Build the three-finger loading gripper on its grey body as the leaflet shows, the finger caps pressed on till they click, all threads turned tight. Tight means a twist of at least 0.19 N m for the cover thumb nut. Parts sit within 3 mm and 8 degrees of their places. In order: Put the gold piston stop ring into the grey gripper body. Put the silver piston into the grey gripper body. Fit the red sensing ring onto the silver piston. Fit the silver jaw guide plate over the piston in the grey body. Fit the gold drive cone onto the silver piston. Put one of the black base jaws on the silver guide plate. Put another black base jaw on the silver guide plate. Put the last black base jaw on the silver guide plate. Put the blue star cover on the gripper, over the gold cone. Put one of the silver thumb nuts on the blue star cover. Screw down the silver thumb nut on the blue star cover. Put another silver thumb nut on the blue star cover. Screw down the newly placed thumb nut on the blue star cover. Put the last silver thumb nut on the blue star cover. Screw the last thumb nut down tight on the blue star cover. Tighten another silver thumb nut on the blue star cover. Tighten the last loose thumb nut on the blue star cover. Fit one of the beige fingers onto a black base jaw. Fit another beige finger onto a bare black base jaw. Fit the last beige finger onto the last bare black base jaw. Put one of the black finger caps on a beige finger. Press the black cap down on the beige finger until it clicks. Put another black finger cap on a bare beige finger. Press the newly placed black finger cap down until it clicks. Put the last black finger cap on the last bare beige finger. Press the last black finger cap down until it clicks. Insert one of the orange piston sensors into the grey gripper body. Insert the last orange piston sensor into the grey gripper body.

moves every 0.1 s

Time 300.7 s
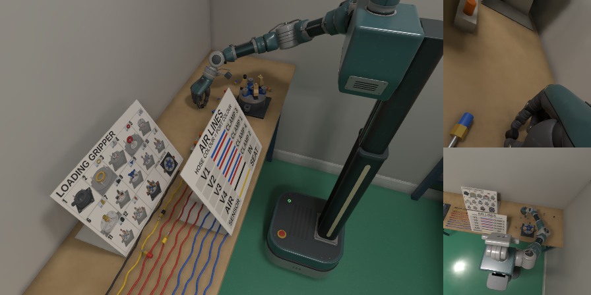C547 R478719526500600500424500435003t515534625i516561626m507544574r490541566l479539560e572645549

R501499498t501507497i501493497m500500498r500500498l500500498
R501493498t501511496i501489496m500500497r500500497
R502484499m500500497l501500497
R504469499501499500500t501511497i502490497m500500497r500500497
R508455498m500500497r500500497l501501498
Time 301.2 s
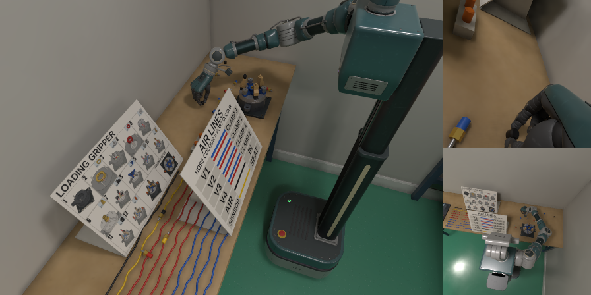C547 R478715526500600500424500435002t515534624i516560625m507544571r490540563l479539557e574642553

R516444497500497500500m500500497l500500498e515476527
R525439496499495500500m500500497r500500497l500500498e520474529
R533440495499494500500e524476527
R539444494500492499500m500500497r500501497l500501498e527476525
R548455493500490499500
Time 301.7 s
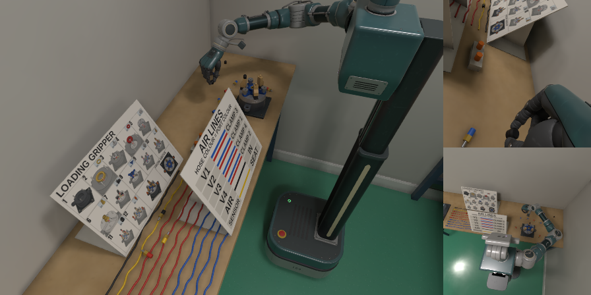C547 R492682525500600500430500428002t515535624i516560625m507544566r490540559l479540554e586629568

R556467492499489499500m500500497r500501498l500501498
R562483492499488499500
R565494492500487499500t502510497m500501498r500501498l500501498
R564501491500488498500
R559504492499489498500
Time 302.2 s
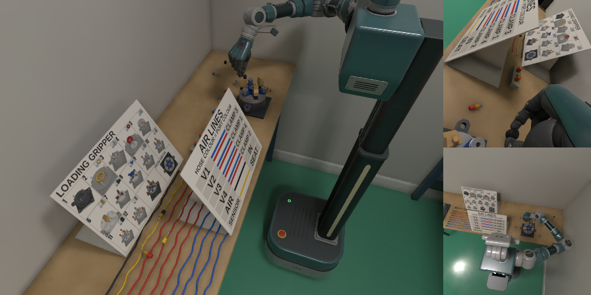C547 R525673521500600501447500415002t515535624i516560625m507545563r490542556l478542551e609622577

R543511494499491499500
R526516496499494499500
R512512497
R504504498500499499500
hold
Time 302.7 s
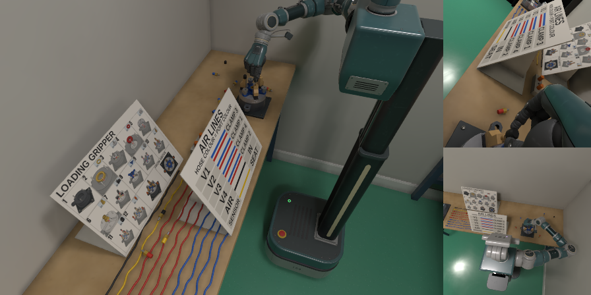C547 R538678520501600499455500411002t516535624i516560625m507545563r490542556l478542551e619621578

hold
R501501498
R501502499
R501504499e501497501
R501504499
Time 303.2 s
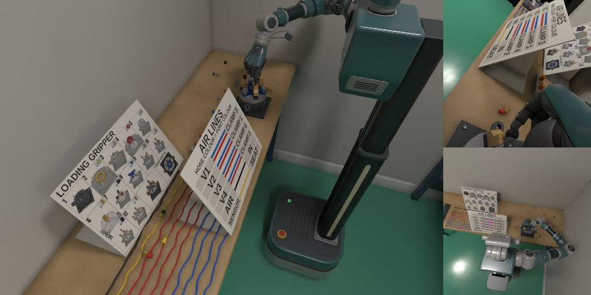C547 R538679520501600499455500411002t516535624i516560625m507545563r490542556l478542551e618620578

R500504499
R500504499
R501505499
R501505498
R501505498
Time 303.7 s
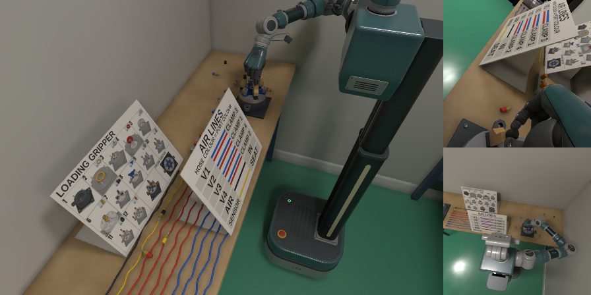C547 R538682520501600499455500411002t516535624i516560625m507545563r490542556l478542551e618621578

R500505498
R500504499
R501502499500500501500
hold
hold
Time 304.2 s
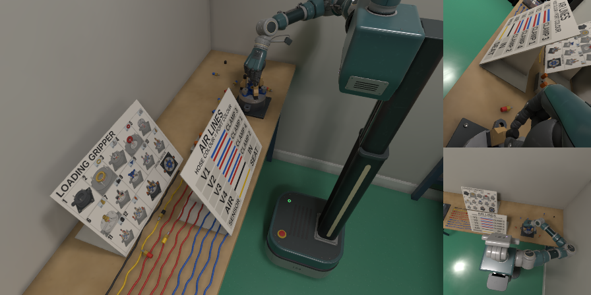C547 R538683520501600499455500411002t516535624i516560625m507545563r490542556l478542551e619621578

hold
Rt501505499i500495499
Rt500499500i500499500
R501500498i500501500
Rt500498500i500502500
Rt500498500i500502500
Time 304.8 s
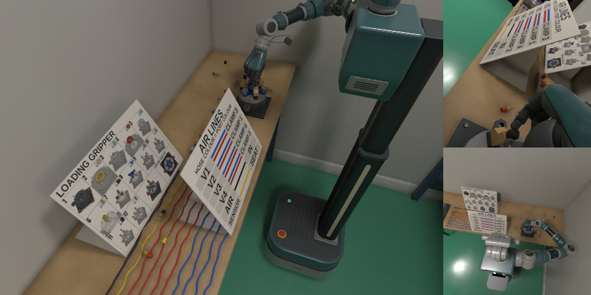C547 R538683520501600499455500411005t515533624i516561625m507545563r490542556l478542551e618621578

Rt500497500i500503500
Rt500497500m500500502r500499502l500499501
Rt500497500r500497503
R500499499i499501500m500498507r500499506l501498505
Rm499498508l501499504
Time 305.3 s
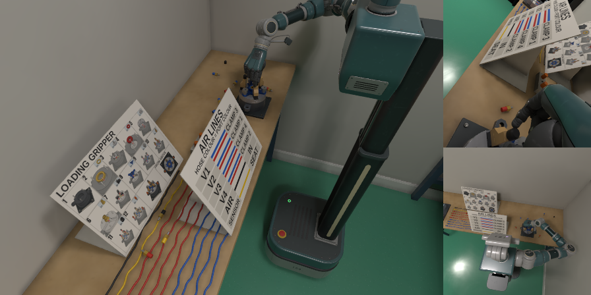C547 R538683520501600499455500411010t515529624i516565625m507543567r490540561l478540554e618621578

Rm499499507r500499504l501498504
Rm500500505r500500502l501498503
R501499498m500500502r500500502l500499503
R501498498m500501502r500500502l500500502
R501496499r500500502
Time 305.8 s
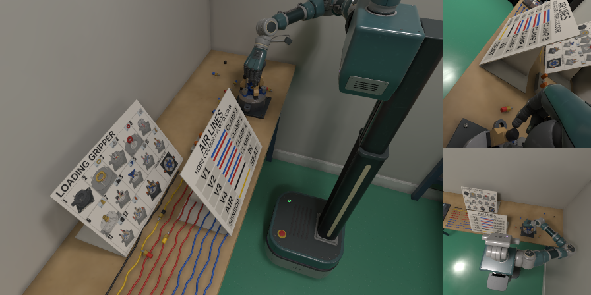C547 R538683520501600499455500411010t515529624i515565625m506543574r490540565l479538558e618621578

R500494499l500501501
R501491498
R501487498
R501488498
R501494498
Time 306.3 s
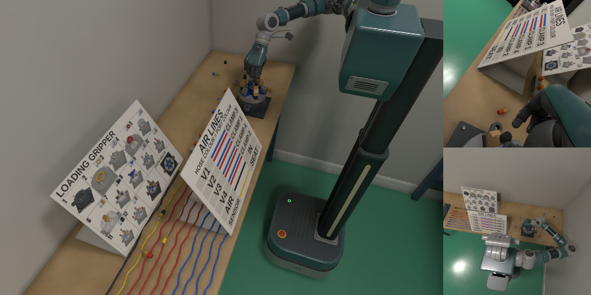C547 R538678519501600499455500411010t515529624i515565625m506544574r490540566l479539559e619620578

hold
hold
R496499490
R492498483501500500500
R494501486
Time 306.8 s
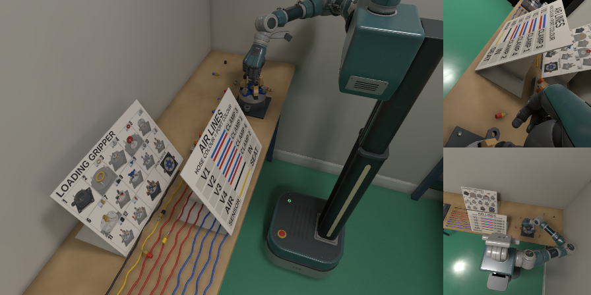C547 R537677516501600500455500411010t515529624i515565625m506544574r490540566l479539559e616621578

R498505494
R501506499
R501506499
R501507499
R501510499
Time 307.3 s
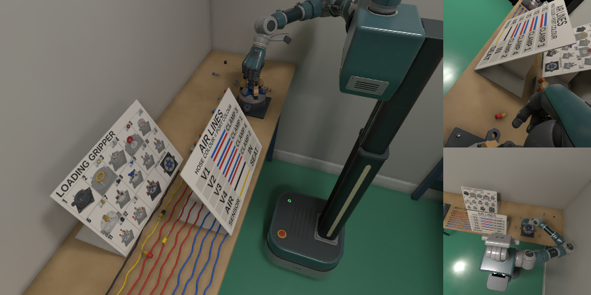C547 R536679515500600500455501411010t515529624i515565625m506544574r490540566l479539559e614623577

R501511499
R501512499t499498501
R501513499
R501514499499500500500t499497501
hold
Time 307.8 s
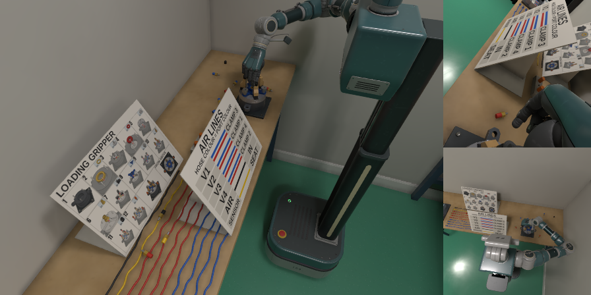C547 R536679515500600501455501411010t516530623i515565625m506544574r490540566l479539559e614623577

Rt499497502
R501514499
Rt499496502
R501514499
R501509499
R501503499t498495502
R501495499
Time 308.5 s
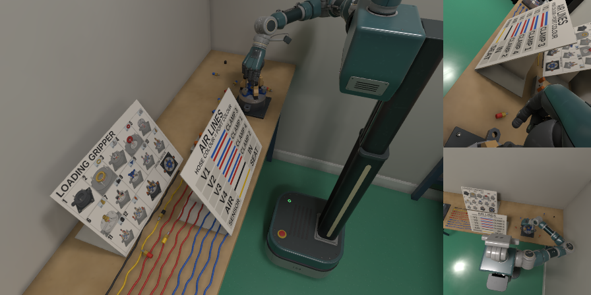C547 R536679515501600501455501411011t514528625i515565625m506544574r490540566l479539559e614623577

R500487501499501501500
R498484512499507501500t500500499
R496488525500514500500t501502499i500501500
R492498539500520500500t501500499i500503500
R489508548500524501500t501499499
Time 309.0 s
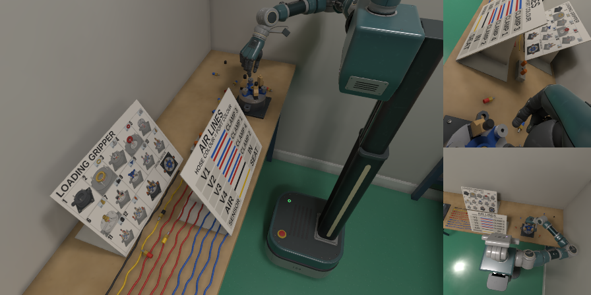C547 R533675529501600500435501424014t515526625i515567625m506544574r490540566l479539559e620618579

R488514552500526501500
R488515551500527501500
R489515551500527500500
R489515551500527500500e505497500
R488515551501527501500e501498500
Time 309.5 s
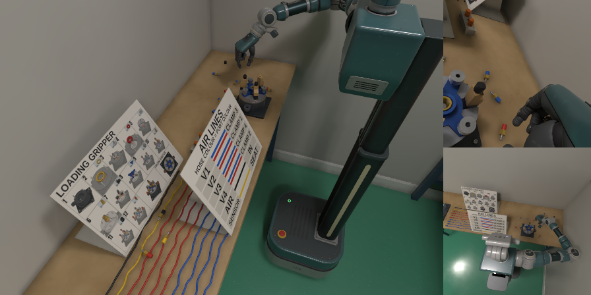C547 R526684557501600499406500465015t515525624i515568625m506544574r490540566l479539559e627616579

R488515551501527501500e498501500
R488516551501526500500
R488515551501526500500
R488515551501527501500
R488515551501527501500
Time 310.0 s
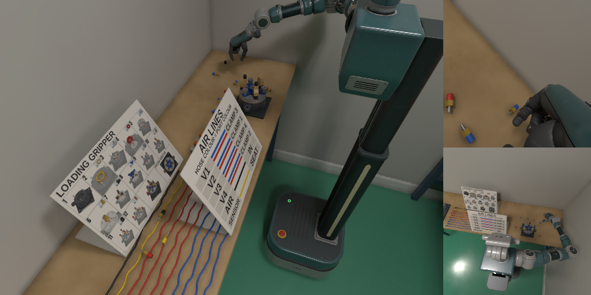C547 R520692583500600499400500509015t515525624i515568625m506544574r490540566l479539559e623619578

R488515551501527500500
R488515551501527500500
R488515550501527500500
R488516550501526500500
R488517548501526501500
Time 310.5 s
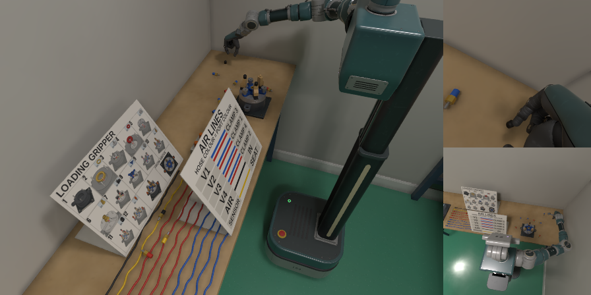C547 R513701615501600499419501559015t515525624i515568625m506544574r490540566l479539559e610627575

R489519544501524501500
R492520532501518500500
R495519518501511500500
R497511507502505500500
hold
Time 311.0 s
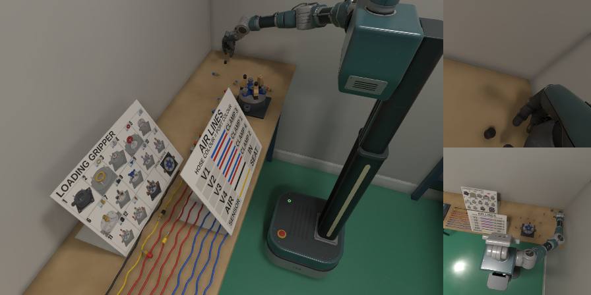C547 R509710628500600500436500577015t515525624i515568625m506544574r490540566l479539559e594634569

R500499498
hold
R501499497500500500500
hold
R501499498
hold
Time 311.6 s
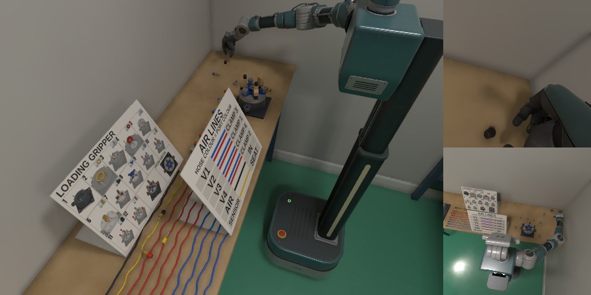C547 R509711628500600500436500577015t515525624i515568625m506544574r490540566l479539559e593634569

hold
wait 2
R501498497
R502497497
hold
hold
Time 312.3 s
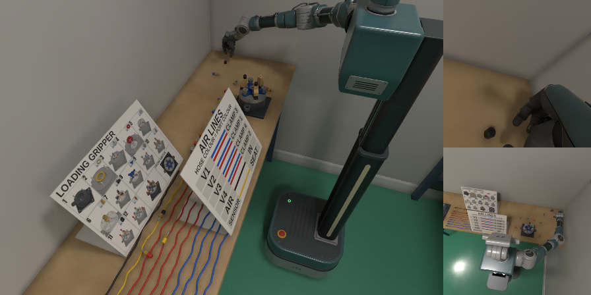C547 R510710628500600500436500577015t515525624i515568625m506544574r490540566l479539559e594634569

hold
R493508491
R487516486
R489519489
R497516495t500503500i500497500
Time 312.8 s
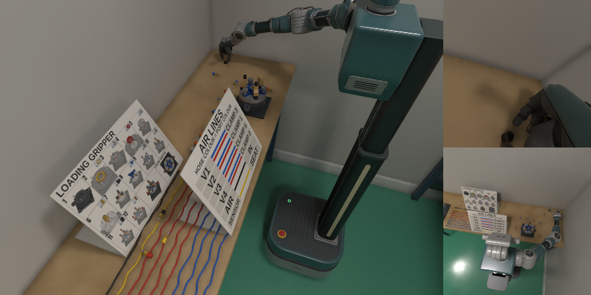C547 R505716624500600500436500576015t515525624i515568625m506544574r490540566l479539559e588637565

R502510498t500505500i500495500
R503505498i500495500
R502502498t500504500i500495500
R501501497t500504500i500494500
Ri500494500
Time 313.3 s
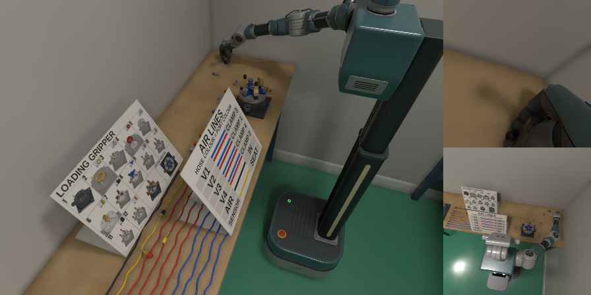C547 R505719625500600500436500577005t515532624i515561626m506544574r490540566l479539559e585638563

Rt500504500i501493500
Rt500501500i501496499
Rt500505498i501493497m500500499
R502499497t501509497i502489496m500500497r500500497l500500497
R502493497t501512496i502488496l501500497
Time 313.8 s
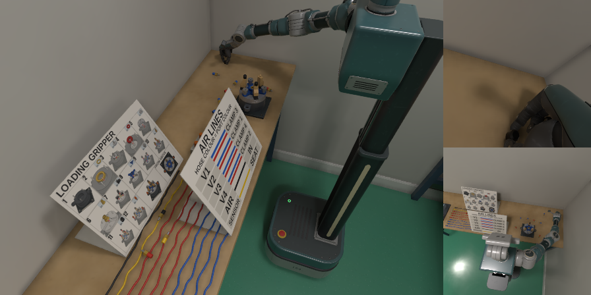C547 R505720625500600500436500577004t515532624i516558625m506544573r490540565l479539559e585638563

R503485496500499500500t501510497i502491497m500500497r500500497e510491509
R506475488500494500500t501506498i501495498m500500497r500500497l501501498
R510470477500488500500m500500497l500500498
R516471465500482500500t501505499m500500497r500501498l500500498
R519474456500477500500t501506499i501493498m500500497r500501498l500501498
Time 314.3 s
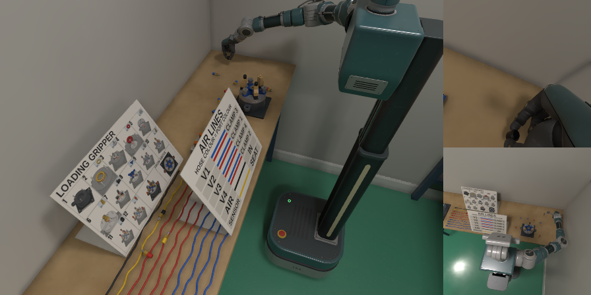C547 R510707614500600501421500562003t515532624i516558625m506544568r491540560l479540554e602631572

R520477451499474500500t501508498i501492498m500500497
R520479450499474500500t501509498i501491498m500500497r499501498l500501498
R520480451499474500500t501510497i501490497m500500497r499501498
R520480451499473500500t501511497i501489496l500501498
R520479451499473500500m500501498r500501498
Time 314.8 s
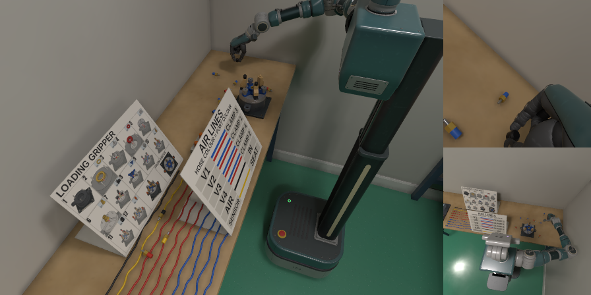C547 R521696588500600501402500518003t515533624i516557626m506544564r490542557l478541552e622621578

R520480451499474500500
R520480451499474500500r500501499
R520480451499473500500
R520479452499473500500
R520479452499473499500
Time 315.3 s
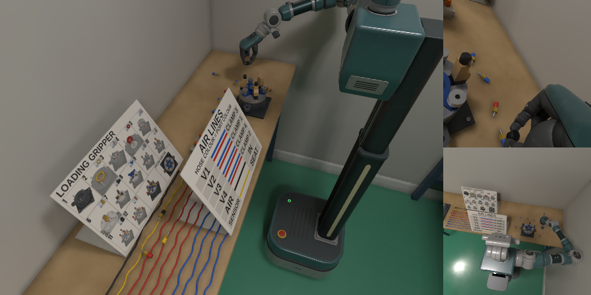C547 R531687566500600500403500475003t515533624i516557625m506545563r490542556l478542551e633612579

R519480451500474499500
R519480451500474500500
R519482453499474500500
R518487457499476500500
R513496466499482500500
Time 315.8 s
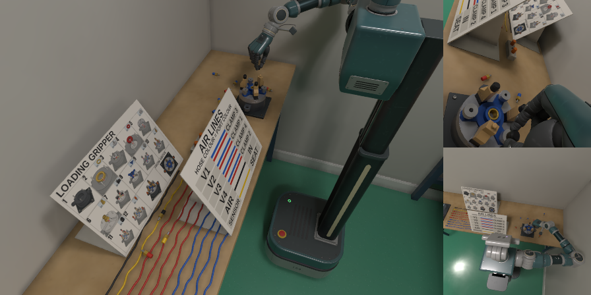C547 R542677541500600500425500434003t515533624i516557625m506545563r490542556l478542551e635609579

R509504477499487499500
R504505488t501510497i501492497r500501499
R501502495500498500500t501506498i501496498r500501500
Rt501505499i500497499m500499501r500500501l500499501
Ri501496499m500499502r500499502l500499502
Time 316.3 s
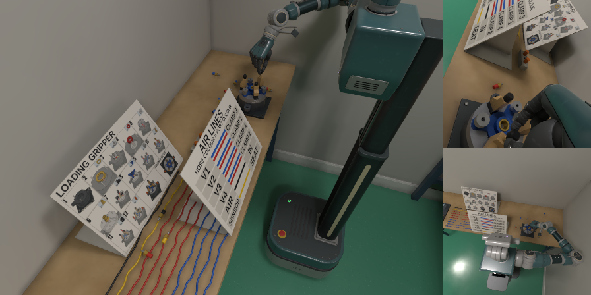C547 R544679535501600499434500425004t516533624i516559625m506545563r490543556l478542551e634611579

Rm500499503r500499502
Ri501494499l501500502
R500500499
R500500499
R500500499
hold
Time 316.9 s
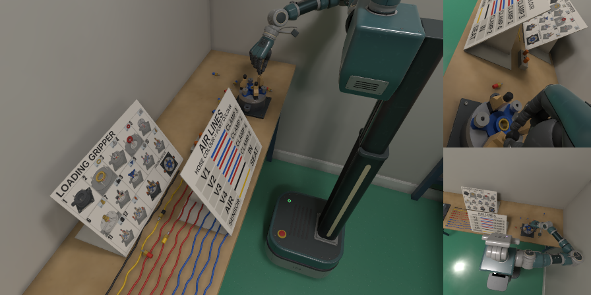C547 R544679536501600499434500425003t516533624i516559626m507544566r490542559l479541554e634611579

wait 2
R501501498
R502503498499500501500
R501504498
R501505498500500500500
R501505498
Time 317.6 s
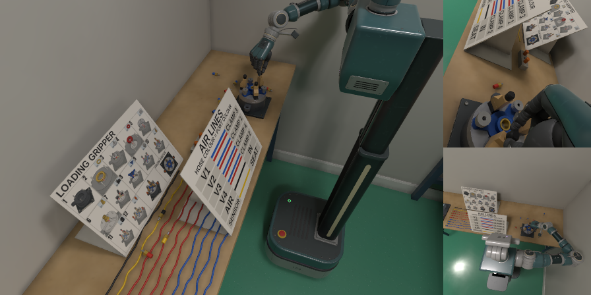C547 R544681535500600498434499425003t516533624i516559626m507544566r490542559l479541554e634611578

R501505499
R500505499
R500505498
hold
R501501499
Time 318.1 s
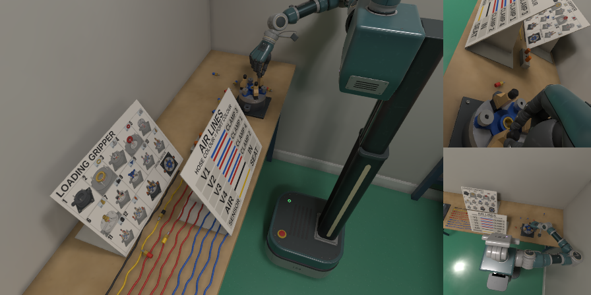C547 R544683535500600498434499425003t516533624i516558626m507544566r490542559l479541554e633612578

R501499499t501507498i501493498
Rl500500499
Rm500500499
Rr500500499
hold
hold
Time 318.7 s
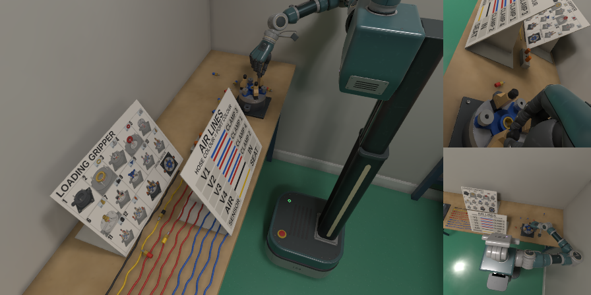C547 R544683535500600498434499425003t516533624i516558626m507544565r490542558l479541553e633612578

Rt500503499i500496499
Rt500501500i500499500
Rt500499500i500501500
Rt500498500i500502500
Rt500498500i500502500
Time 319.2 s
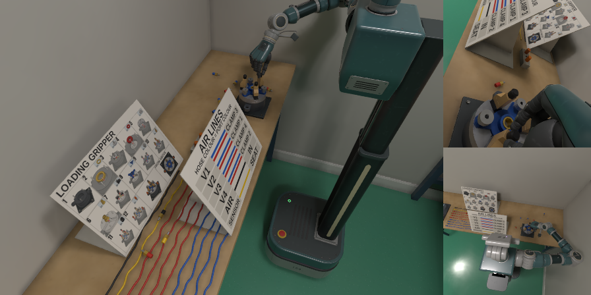C547 R544683535500600498434499425005t516532624i516560626m507544565r490542558l479541553e634612578

Rt500497500i500503500
Rt500496500i499506499m500500502r500500502l500500502
Rt500498500i499505499m500501504l500500503
Rm500500504r500497504l500499503
Ri500501500m500500504r500497504l500500503
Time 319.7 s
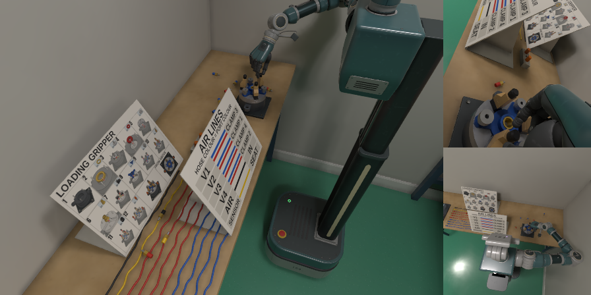C547 R544683535500600498434499425012t516528624i515566625m507545569r490541560l478541555e634612578

Rl500500502
Ri500499500m500500502r500500502l500500502
R500498498m500500502r500500502
hold
R501496499m499500502r500501502l501499502
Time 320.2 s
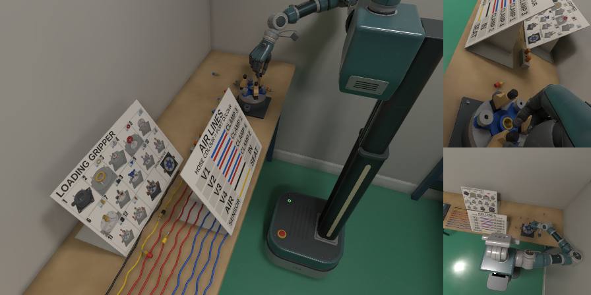C547 R544683535500600498434499425011t516528624i515565625m507544572r490539565l478540558e633612578

R501494499
R501492499m500500502
R501489498
R502489498
hold
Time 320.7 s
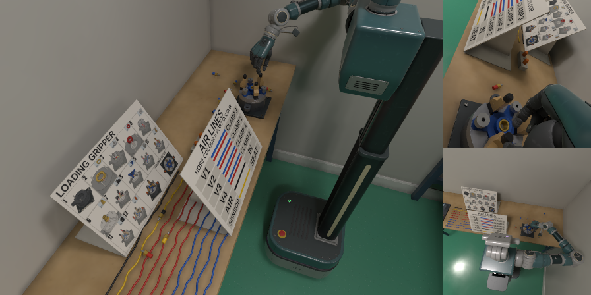C547 R545678536500600498433499425011t516528624i515565625m507544574r490540566l479539560e635610578

R501498499
hold
hold
R493498491501500500500
R487497485502500500500
R489500488
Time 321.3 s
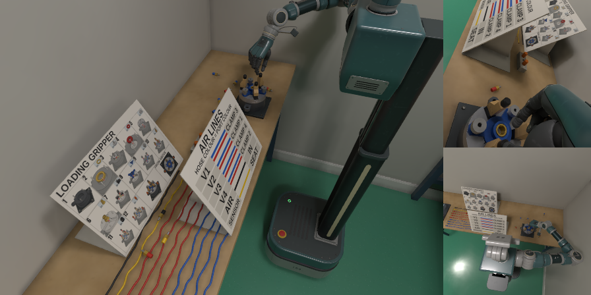C547 R543677534500600499434499425011t516528624i515565625m507544574r490540566l479539560e631613579

R496505495
R501507499
R502506499
R501506499t499500500
R501509498
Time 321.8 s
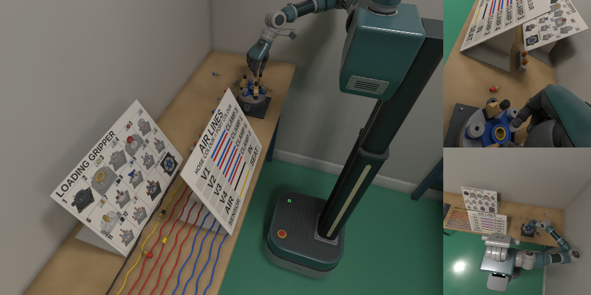C547 R541679532500600500433500425010t516530624i515565625m507544574r490540566l479539560e630614579

R501510499t499498501
R501512499
R500513499t499497501
R501514499t499496502
hold
